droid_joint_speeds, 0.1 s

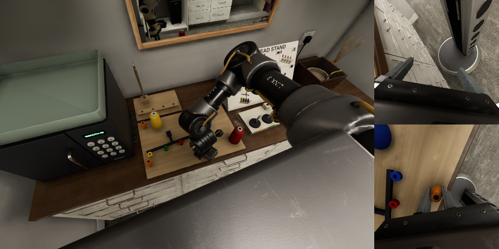R joints 77 16 -126 120 -71 -33 77, 343 -201 934, 8 -15 -98, -88 -48 0, 25. L joints -32 39 -7 125 -72 -20 134, 123 201 909, -9 -66 -75, -57 65 -51, 110. Torso joints 938. Base. Head -22 57. Camera 115 -26 1620, 50 -20 -84, -37 -93 0

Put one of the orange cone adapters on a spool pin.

[0.43, 0.42, 0.12, 0.30, -0.03, 0.31, -0.06, 1.00, 0.01, -0.01, -0.01, 0.02, -0.01, -0.02, 0.03, 0.00, 0.000, 0.000, 0.000, 0.00, 0.00, 0.00]
